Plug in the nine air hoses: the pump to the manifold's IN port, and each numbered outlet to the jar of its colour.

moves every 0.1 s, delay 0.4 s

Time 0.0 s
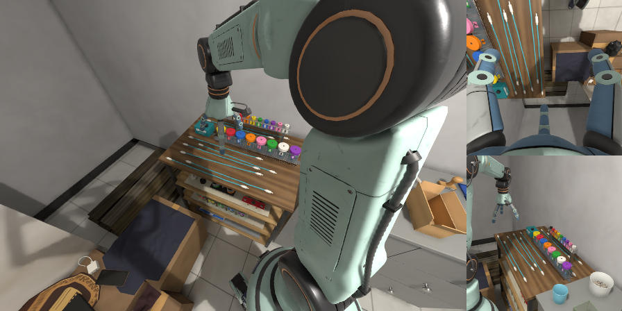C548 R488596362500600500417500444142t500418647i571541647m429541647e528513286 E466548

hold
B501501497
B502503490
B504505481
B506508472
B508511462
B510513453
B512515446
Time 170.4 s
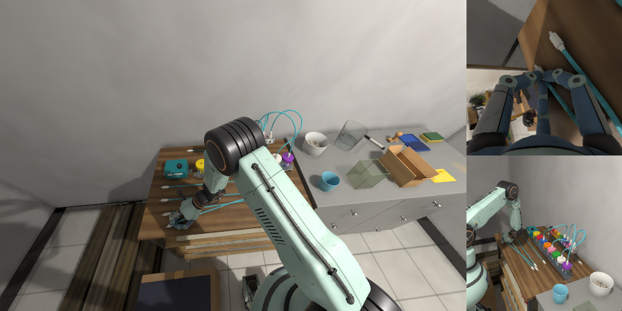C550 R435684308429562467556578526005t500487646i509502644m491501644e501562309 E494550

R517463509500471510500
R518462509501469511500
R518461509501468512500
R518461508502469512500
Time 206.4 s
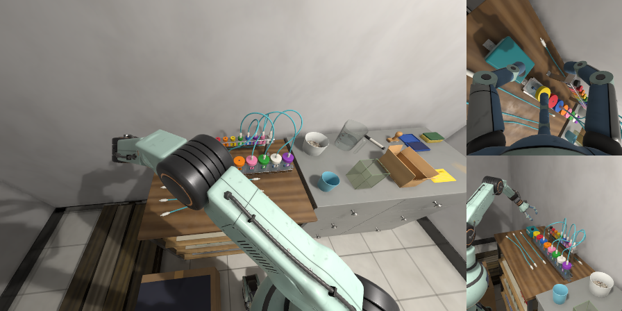C550 R419644372513572568586458528071t500457647i538522646m463522646e480564289 E494550

R502515519507507505500
R520513530504507503500
R534510537501505501500
R543507541500503500500
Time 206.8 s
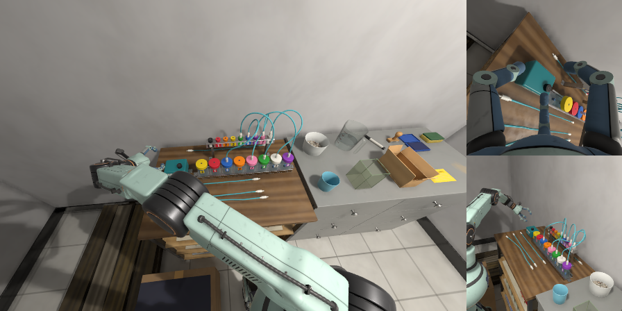C550 R404653370513563577592464514071t500457647i538522646m463521646e470586285 E494550

R549506541498502500500
R550506540497501499500
R551508539496501498500
R550512537495500498500
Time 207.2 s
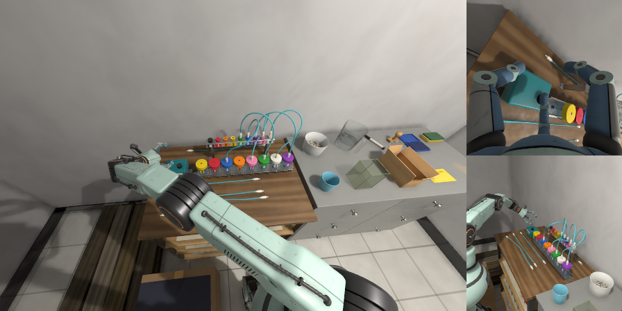C550 R417657385518561577594466505071t500457647i538522646m463521646e475587293 E494550

R545517535496499499500
R538523530497499499500
R527524523498499499500
R517521517
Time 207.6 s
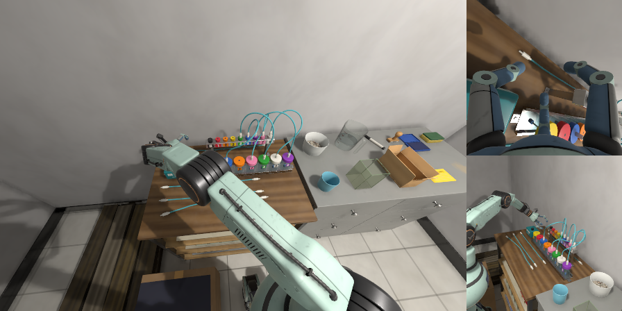C550 R440661402520565573593464506071t500457647i538522646m463521646e485582305 E494550

R508514509
hold
hold
hold
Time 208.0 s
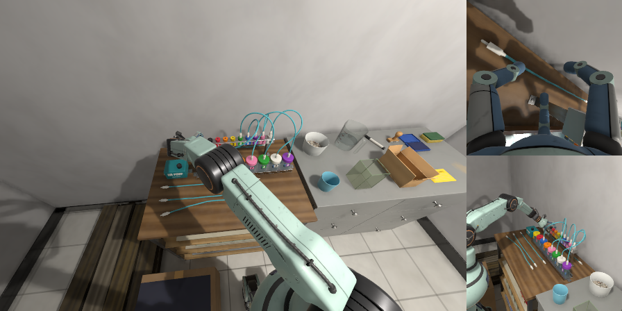C550 R452671413520567572593463508071t500457647i538522646m463521646e491588312 E494550

R500500500
R500501501
R501505504502501499500
R501509507505502499500
R502515509506502498500
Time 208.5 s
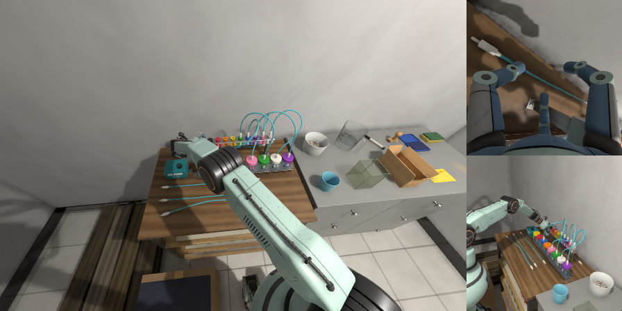C550 R453672414520567572593463508071t500457647i538522646m463521646e492589312 E494550

R502517510506502498500
R502517508504501499500
R502515505
R501511503
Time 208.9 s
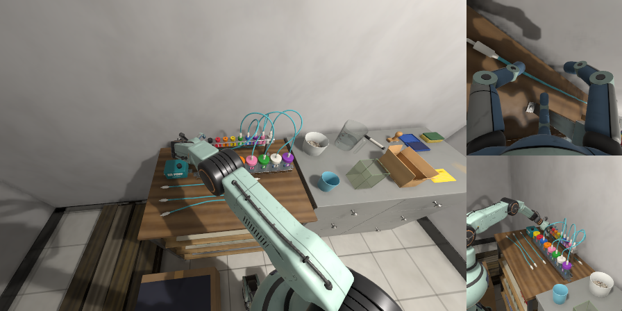C550 R453675416522563574592462505071t500457647i538522646m463521646e491597313 E494550

R500506502
R500503501
hold
Rt500498500
